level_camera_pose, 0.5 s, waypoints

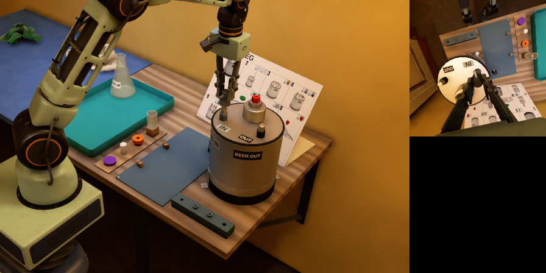R 93 702 1161, 1 100 0, -80 0 60, 23. Base. Camera 1813, 3 60 80, 100 -5 0
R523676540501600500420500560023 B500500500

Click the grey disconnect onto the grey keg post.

R523677540500600501420500560009
